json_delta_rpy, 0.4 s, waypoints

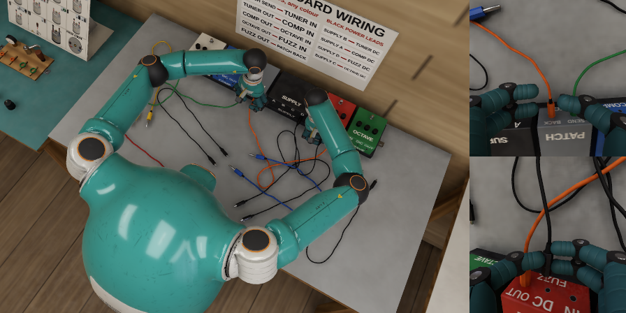R 555 -251 871, 2 -31 -95, -12 94 -31, 5, tips 0 -12 129, 12 11 130, -12 10 131. L 528 29 934, 0 1 -100, 12 99 1, 20, tips 0 19 130, 12 -18 131, -12 -18 131. Base. Camera -135 -241 2087, 37 17 -91, 49 -87 4

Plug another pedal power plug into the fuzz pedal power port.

{"right": {"position": {"x": 29.2, "y": 0.3, "z": -7.7}, "rotation": {"roll": 0.0, "pitch": -0.3, "yaw": 0.4}, "grip": 0.00, "thumb": {"thumb_x": 0.0, "thumb_y": 6.4, "thumb_z": -3.3}, "index": {"index_x": 0.0, "index_y": -4.7, "index_z": -2.1}, "middle": {"middle_x": 0.0, "middle_y": -6.1, "middle_z": -2.8}}, "left": {"position": {"x": -0.3, "y": 0.4, "z": 0.4}, "rotation": {"roll": -0.1, "pitch": 0.1, "yaw": 0.3}, "thumb": {"thumb_x": 0.0, "thumb_y": -0.1, "thumb_z": 0.1}, "index": {"index_x": 0.0, "index_y": 0.0, "index_z": -0.2}, "middle": {"middle_x": 0.0, "middle_y": -0.3, "middle_z": 0.1}}, "base": {"forward": -0.1, "left": 0.2, "turn_left": 0.0}}
